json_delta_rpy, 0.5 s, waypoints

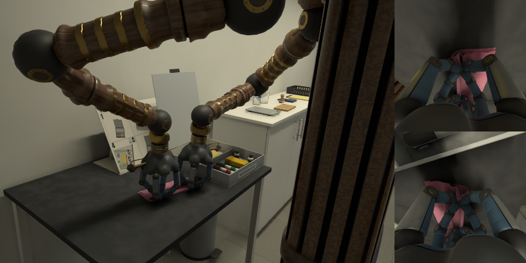R 411 -39 16, 7 6 -100, -49 87 2, 12, tips 0 -17 172, 11 1 168, -1 15 170, -13 -1 170. L 448 97 16, 3 -8 -100, 87 49 -1, 10, tips 0 16 171, 10 0 168, 1 -13 169, -12 1 170. Base. Camera -204 799 560, 56 -78 -30, -80 -60 6

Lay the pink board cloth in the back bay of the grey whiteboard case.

{"right": {"position": {"x": 3.1, "y": -6.3, "z": 5.1}, "rotation": {"roll": -1.7, "pitch": 0.4, "yaw": 0.0}, "grip": 0.00, "thumb": {"thumb_x": 0.0, "thumb_y": 8.1, "thumb_z": -3.2}, "index": {"index_x": -8.2, "index_y": -0.6, "index_z": -3.6}, "middle": {"middle_x": 0.2, "middle_y": -13.4, "middle_z": -5.8}, "ring": {"ring_x": 11.2, "ring_y": 0.7, "ring_z": -5.1}}, "left": {"position": {"x": 6.0, "y": 3.8, "z": 3.8}, "rotation": {"roll": 1.7, "pitch": -0.5, "yaw": -0.1}, "grip": 0.00, "thumb": {"thumb_x": 0.0, "thumb_y": -8.1, "thumb_z": -1.7}, "index": {"index_x": -9.3, "index_y": 0.4, "index_z": -3.7}, "middle": {"middle_x": -0.8, "middle_y": 12.1, "middle_z": -4.3}, "ring": {"ring_x": 12.5, "ring_y": -1.1, "ring_z": -5.9}}}
